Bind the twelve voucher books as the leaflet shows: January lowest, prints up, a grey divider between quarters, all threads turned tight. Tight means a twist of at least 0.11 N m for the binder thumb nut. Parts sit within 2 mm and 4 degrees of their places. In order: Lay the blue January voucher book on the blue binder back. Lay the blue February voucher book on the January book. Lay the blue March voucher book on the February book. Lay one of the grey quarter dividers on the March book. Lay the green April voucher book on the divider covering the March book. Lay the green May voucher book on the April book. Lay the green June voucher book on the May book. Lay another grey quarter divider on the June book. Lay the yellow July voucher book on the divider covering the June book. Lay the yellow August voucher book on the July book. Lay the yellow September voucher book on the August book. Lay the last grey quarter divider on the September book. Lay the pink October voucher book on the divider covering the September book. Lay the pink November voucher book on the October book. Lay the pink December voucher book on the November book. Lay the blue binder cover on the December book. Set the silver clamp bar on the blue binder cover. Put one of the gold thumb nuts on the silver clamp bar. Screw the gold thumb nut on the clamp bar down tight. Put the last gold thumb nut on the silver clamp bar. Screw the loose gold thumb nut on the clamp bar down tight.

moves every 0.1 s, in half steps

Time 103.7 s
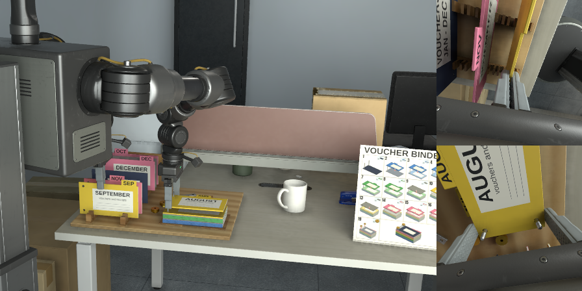C515 R470668687500600499486499401104e501568645 L415653678504600500486500401003e369553707

R500524500502500501510 L496412500
R501514498 L494402500e483418495
R501502498 L491402501e480416492
R498478499 L489404500
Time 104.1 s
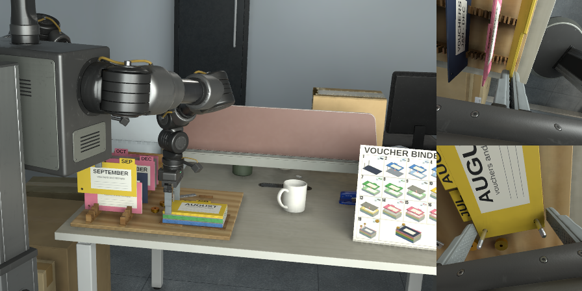C515 R470672687499600500486500401110e501570645 L414635678503600500486500401003e366538706

R500454500 L490402502
R500422500503498499500 L491408511494496500500
R499402497507496499500 L494418519486494496500
R498410495516490498500e538434481 L501454535477490493500
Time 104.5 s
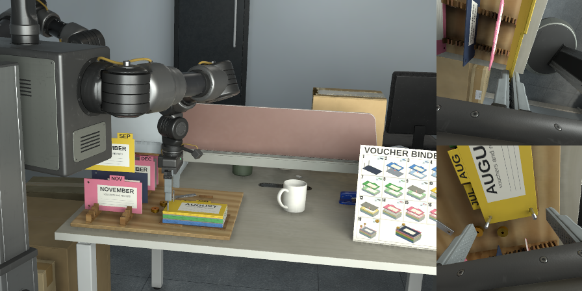C515 R470658687500600503487503401110e505561644 L413616680504600495488496401003e357525705

R496436490525482497500e542450472 L506492548472486490500
R495452487532478496500e547462465 L509516556468482489500
R496454490534478497500 L511520557468482489500
R495454487534478497500 L512520555468482489500e465546516
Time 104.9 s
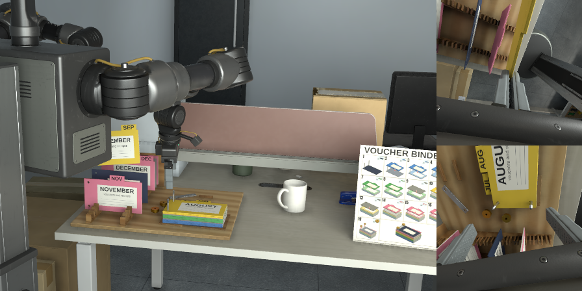C515 R469646684501597523501523403110e514552637 L414617690513596475498475403003e345533709

R491450490534476497500 L514516556468482489500
R483456493534476497500 L520518552468482489500
R474460500534478497500 L531520550468482489500
R460462514534478497500 L558516542470484490500
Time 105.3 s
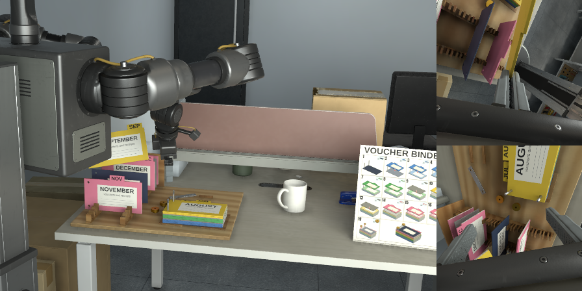C515 R466637683497589546517546413110e520549631 L418620701524586456507453412003e343542712

R450466522534478497500 L585514531472486490500
R439470527534478497500 L604510515477488493500
R437472526534478497500 L615506505482488492500
R448478522527482498500 L616504498485490494500
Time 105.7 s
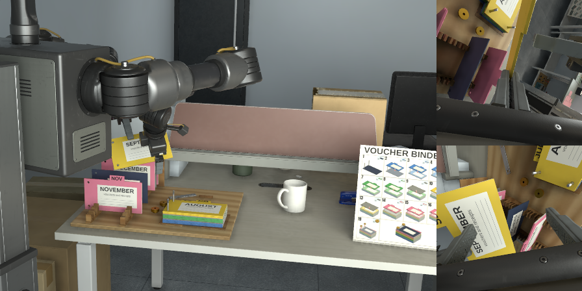C515 R454630688491576565531564430110e518553633 L438622705533576444511438423003e361550710

R461482516520488500500 L609506498485492494500
R476490510 L590504498489494495500
R492496503504498500500 L564502496493494497500
L533500499
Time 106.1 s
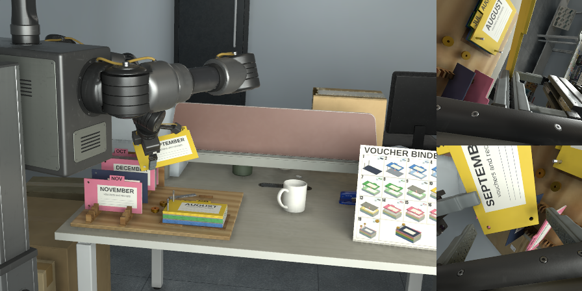C515 R449628691487570571535570437110e517555634 L455623705538570439512431428003e380555702

L511500500
hold
hold
hold
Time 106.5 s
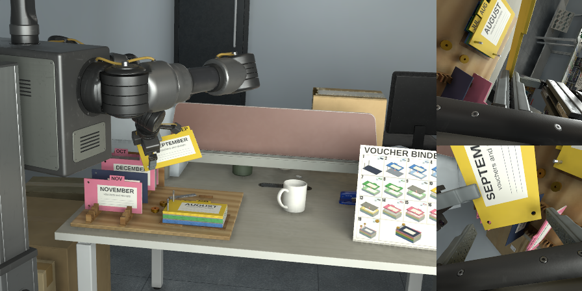C515 R449628691488569571535570438110e517556634 L457623705539569439513431429003e382556701

R498514510500498500500
R496524520
R495524522e497522503
R496516516
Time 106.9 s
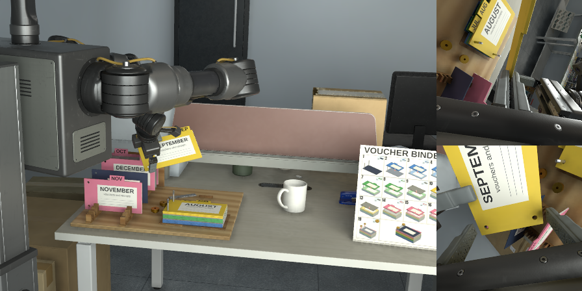C515 R448631694487570571536570438110e517559634 L458623705539569439513431429003e382556701

R497508507
R500504504
R501500503500500500500
hold
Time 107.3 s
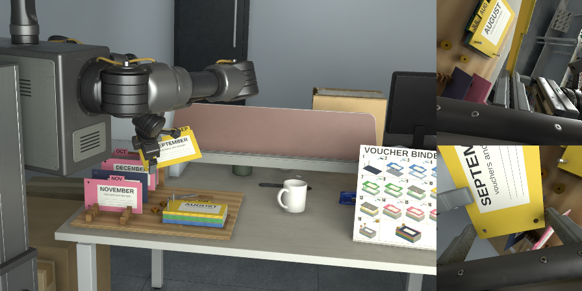C515 R448633695487570571536570438110e517561634 L457623705539569439513431429003e382556701

hold
R498500499500500500485
hold
hold
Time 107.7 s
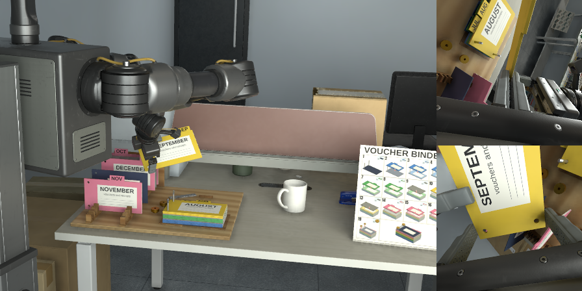C515 R448633695487570571536570438104e517561635 L457623705539569439513431429003e382556701

hold
L500498500500500500511
hold
hold
hold
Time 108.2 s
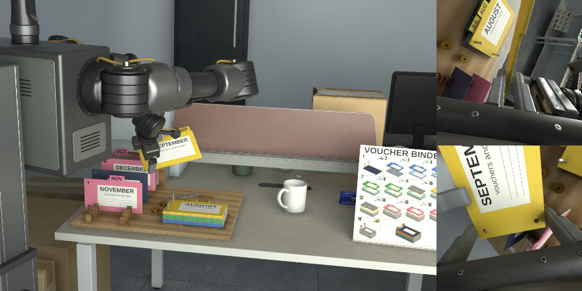C515 R448633695487570570536570438104e517561635 L458623705539569439513431429014e382555701

L497498501
L494488510
R502500501498500499500 L484476524
R505504498494504500500 L472462542505502498500
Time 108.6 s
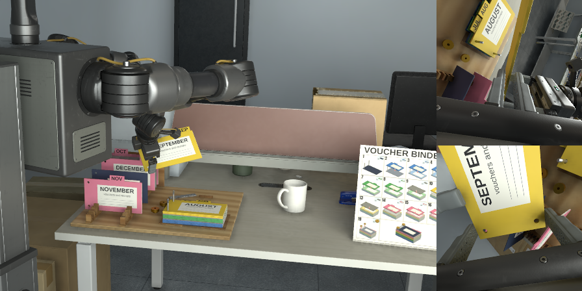C515 R448633695487570570536569437104e517560635 L456621707539569439513431429014e381554702

R512508496487508501500 L460460555514504497500
R520514493478516502500 L459480552523508497500
R528520490471520503500 L464506539530510495500
R533524488466522503500 L468520534535512495500
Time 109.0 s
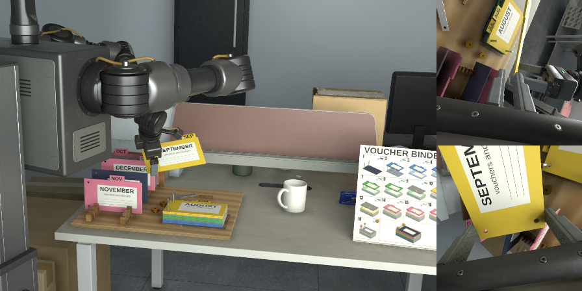C515 R452636694492579561528560425104e514557637 L449617717538576448508441419014e375547704

R535524489466522503500 L470520535536512496500
R533522488467524501500 L470520535536512496500
R531522487467524501500 L469520533536510496500
R531522489466522503500e485488511 L467518532535510495500
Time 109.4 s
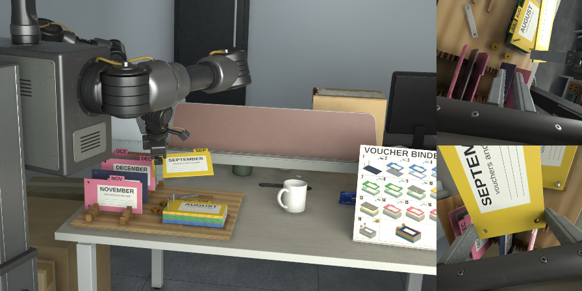C515 R459641691498591541513541410104e511554639 L442621724537586466499464407014e366543707

R531522489466522503500 L468518534535512495500
R531520487464522502500 L469520537536512496500
R532522485464522502500 L473524534536512496500
R531522487466522503500 L474540530532510496500
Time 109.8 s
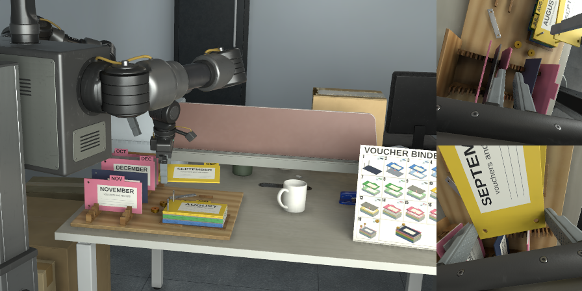C515 R465645689500599517498517402104e508554641 L436625731538591485490488401014e358541709

R529526488469520502500 L477558523526508496500
R521542491478516502500 L486562514514504497500
R513558495487510501500 L495552507
R505560498 L501528503
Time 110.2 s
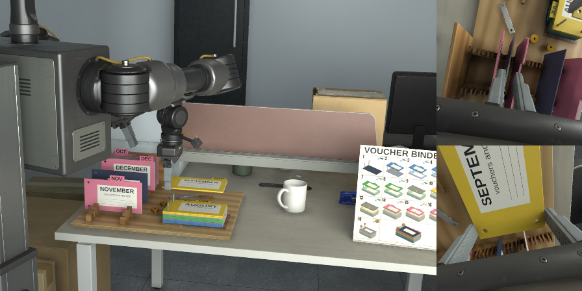C515 R469654687500600500486500401104e505559644 L433637735540592494486500401014e354546711

R503548497 L501510498
R499528497501500498500
hold
R497500501
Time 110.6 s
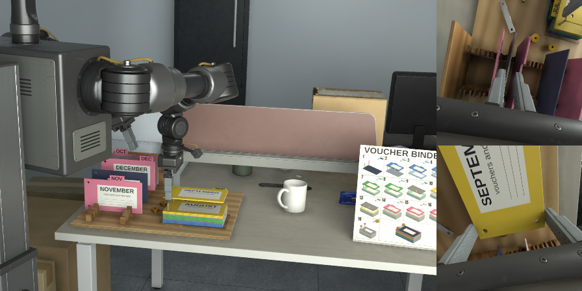C515 R470660687500600500486500401104e503564644 L433638734540592495487500401014e355547711

R500500500
hold
hold
hold
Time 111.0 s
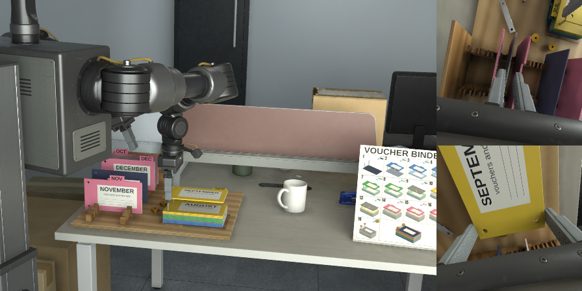C515 R470660687500600500486500401104e503564644 L433638734540592494487500401014e355547711

R501498498 L501498498
hold
hold
hold
R500504500 L499514502
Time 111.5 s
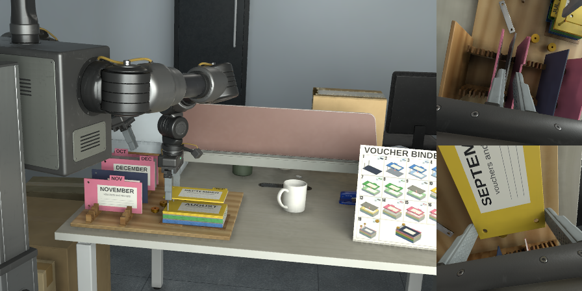C515 R470660687500600500486500401104e503564644 L433638734540592494487500401014e355547711

R500510500 L497528501
R500514500 L496542500
R500514500 L497544501
R500514500 L499540502
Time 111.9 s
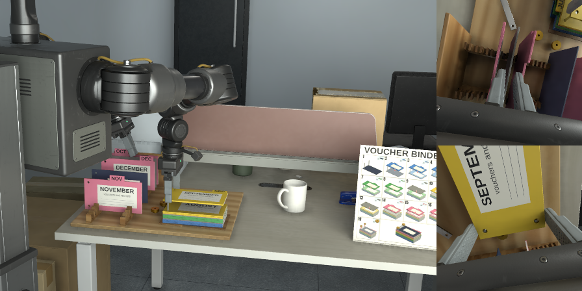C515 R470663687500600500486500401104e503566644 L433645734540592494487500401014e356552711

R500514500 L500530500503502499486
R501512498 L498518499
R501510498 L499508497500500500500
R500506500
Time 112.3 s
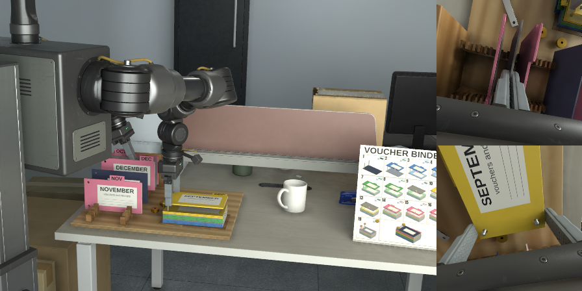C515 R470665687500600500486500401104e503568644 L433650735540592495486500401002e356555711

hold
hold
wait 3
R500498500
R500494500
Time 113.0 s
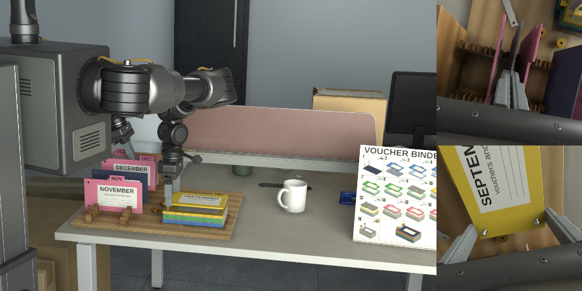C515 R470665687500600500486500401104e503568644 L433649734540592495486500401002e356555711

R500494500
hold
R501502498
R501508498 L500498500
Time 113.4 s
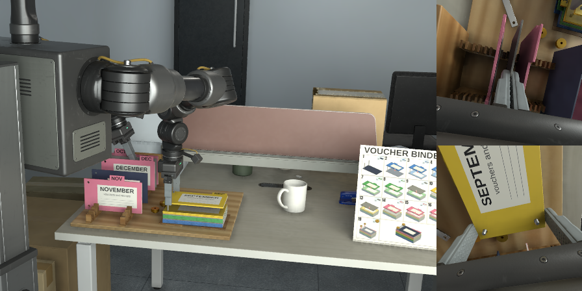C515 R470665687500600500486500401104e503567644 L433649734540592495486500401002e356555711

hold
R500504500
hold
hold
R500498500
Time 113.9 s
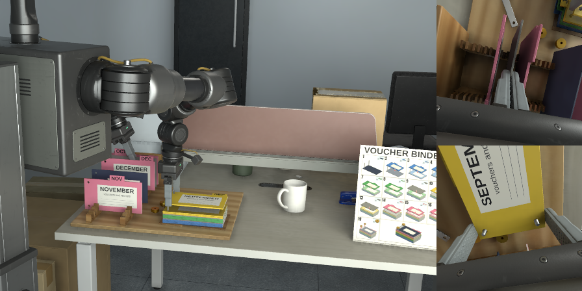C515 R470665687500600501486501401104e503568644 L433649734540592495486500401002e356555711

R500494500
R499494502
hold
R498500499
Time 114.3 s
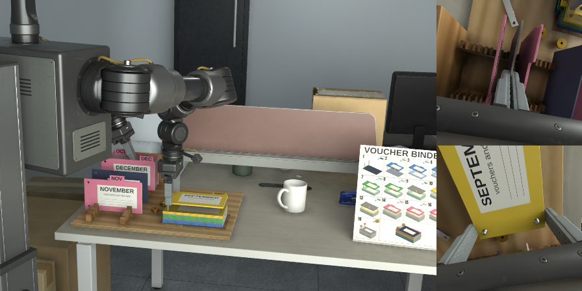C515 R470665687500600500486500401104e502567644 L433649735540592494486500401002e356555711

R501504498
R501506498
R500506500
R500504500
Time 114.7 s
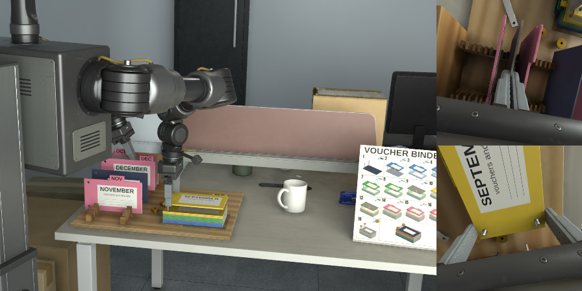C515 R470666687500600500486500401104e502568644 L433649735540592495486500401002e356555711

hold
hold
hold
R500510500 L500480500
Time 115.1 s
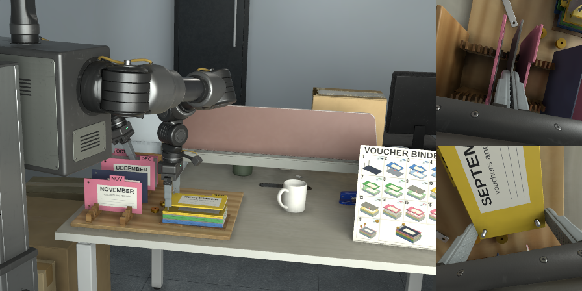C515 R470666687500600500486500401104e502568644 L433649735540592494486500401002e356555711

R500520500 L500460500
R501522498 L503438499
R501518498500500500510 L505430498
L517424496
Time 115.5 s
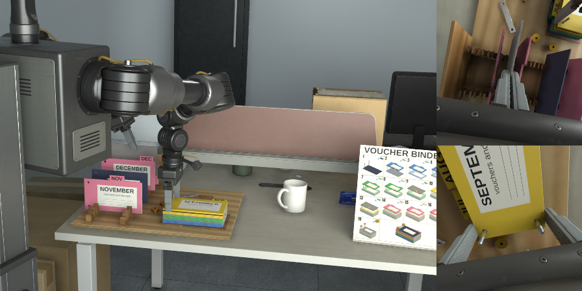C515 R470670687500600500486500401104e501571644 L433639735540592495486500401002e355548711

R500502500 L526426496
R500478500e504478502 L530426495
R500454500 L530428495
R499422497504498500500 L534426492498498499500
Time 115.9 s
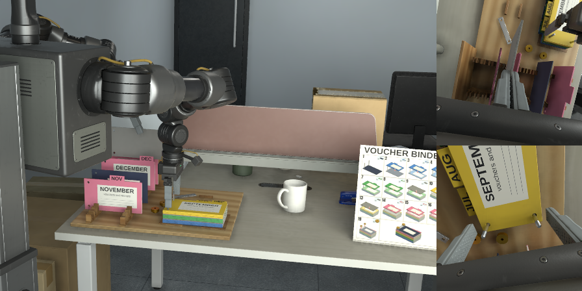C515 R470665687500600500486500401110e502568644 L440622734540592494486500401002e358539709

R498406495509494499500 L538430488494496498500
R497416492518486499500 L540452478484492496500
R498440490528482496500 L540480467475488492500
R496452488532478496500 L538502462468484489500
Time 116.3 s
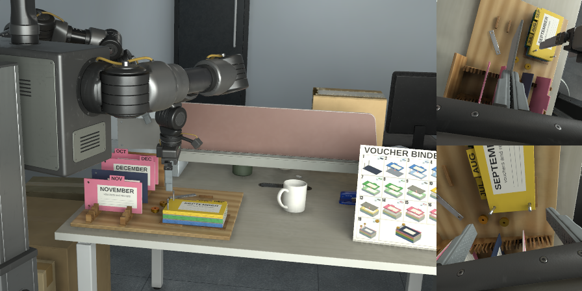C515 R470649685501599515496515401110e510557640 L448614728544589486493488401002e362536707

R494452489534478497500 L535512463466484488500
R491452490534478497500e541472465 L532514464466484488500
R491454490532478496500e535478467 L533514462468482489500
R483456495532478496500e526484474 L533514462468482489500
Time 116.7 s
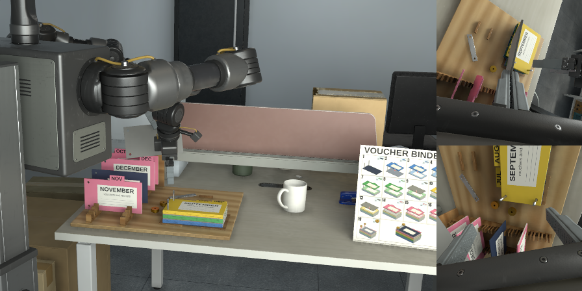C515 R468639683500592538512538408110e518552633 L455617721553580472503465406002e362545709

R473460502534478497500e518492484 L532514464468482489500
R460462512534478497500 L532514466466484488500
R448466522534476497500 L532512464466484488500
R437470526534478497500 L531514463468484489500
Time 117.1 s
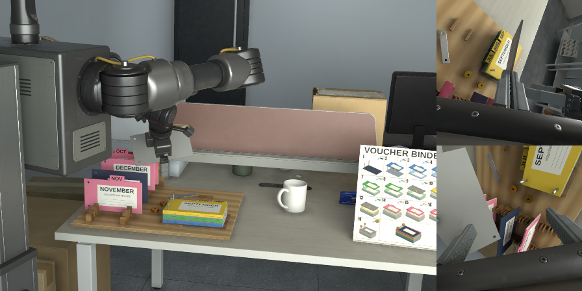C515 R459632686494581558527558423110e520552631 L461619713563567461510444418002e362557710

R436472530532478496500 L532512466470484490500
R445478523527482498500 L524510473473486491500
R463484517520488500500 L518506482481490494500
R479492509511494500500 L511502489
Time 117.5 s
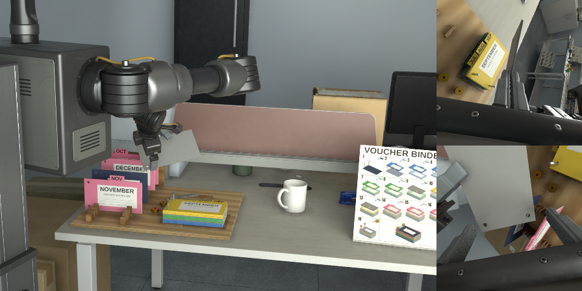C515 R449628690488570570535569437110e518557633 L466621709570557457513431429002e360567709

hold
hold
hold
hold
hold
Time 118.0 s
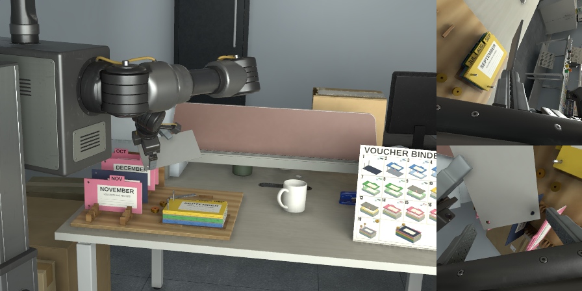C515 R449628691488570571535570438110e518558634 L466621708570557457513431429002e361567709

R498512510
R497522523
R497522523
R498514516
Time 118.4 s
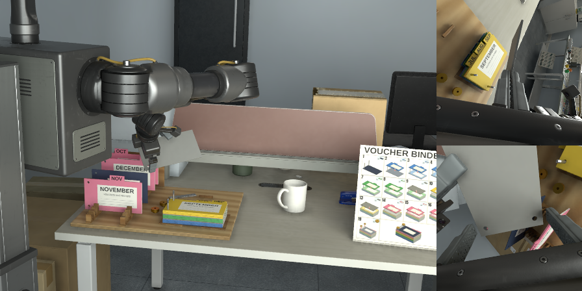C515 R448631694488570571535570438110e518561634 L466621708570557457513431429002e361567709

R497508507
R498504506
hold
hold
hold
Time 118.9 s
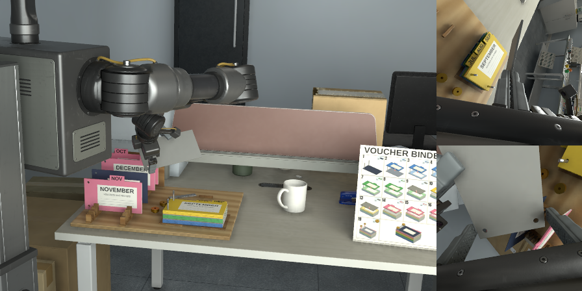C515 R448632695488570571535570438110e517563634 L466621708570557457513431429002e361567709

R501500498500500500485
hold
hold
hold
L497500501498500499512
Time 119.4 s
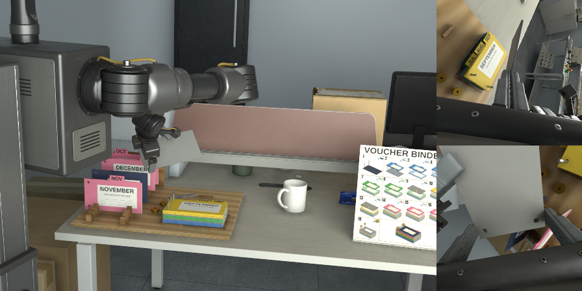C515 R448632695487570571535570438104e517563634 L466621708570557457513431429002e361567709

hold
L498500499500500500500
L501498498
L492492503
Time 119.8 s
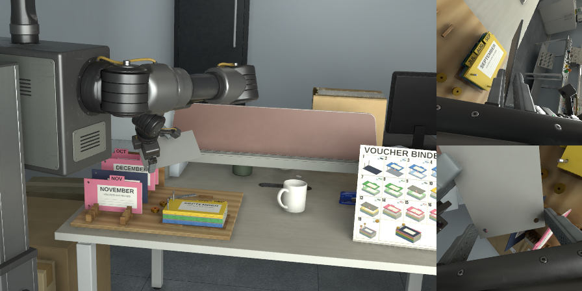C515 R448632695487570571535570438104e517563634 L466621708570557457513430429014e360567709

L479482513
R503502499496502500500 L458472528504502502500
R507506499490506502500 L437468541510506502500
R515512495482510501500 L429478546519510506500
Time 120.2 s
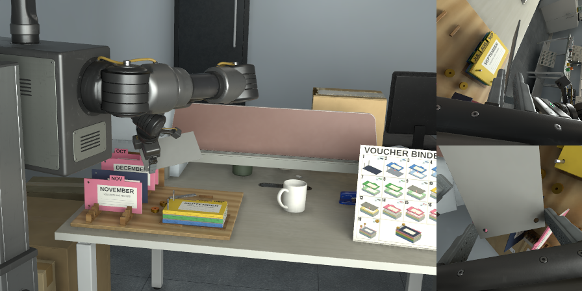C515 R449633695488571569534569436104e517562634 L461617712569558457513432428014e355563711

R525518491473516502500e482470516 L433498546527514509500
R532522490469522502500e477468519 L444514542532516511500
R535524489466524503500e480472518 L450520542534518512500
R536524487466522503500 L450520542536518513500
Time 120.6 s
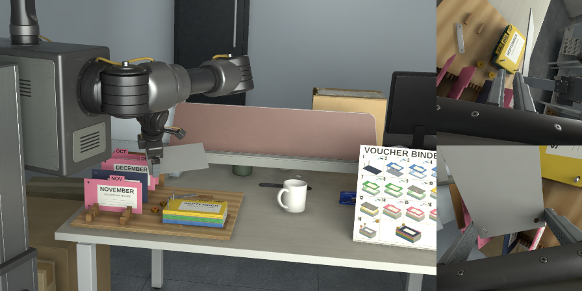C515 R455637693495584554522554419104e514557637 L446618722560571464508450414014e351553712

R533524488466522503500 L447518543536518513500
R531524487464522502500 L446518542534518512500
R530522486464522502500 L447518543534518512500
R531522487467522501500 L447518545535518510500
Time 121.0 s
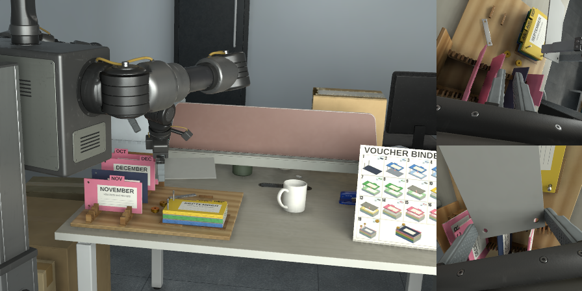C515 R461642690499595532508532406104e511555639 L436622731550583476499473404014e349546711

R530522486467522501500 L449518544535518510500
R531524487466522503500 L450528542532516511500
R530524486466522503500e478502517 L457548536528514510500
R524534488473518502500e475500518 L467560527520510508500
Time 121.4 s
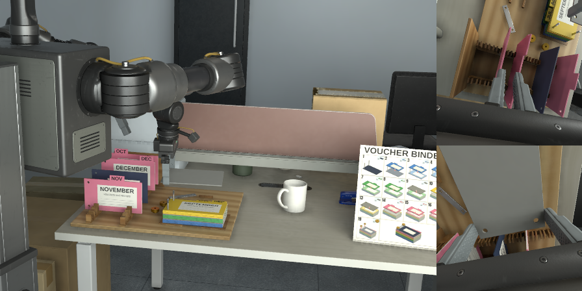C515 R468647688500600509492509401104e507556642 L426628740542590491489495401014e347544711

R516550494482512501500e475510518 L483562515511506505500
R508560497491506501500e481532514 L496544505
R505556498e488534508 L501522498
R503538499e495526502
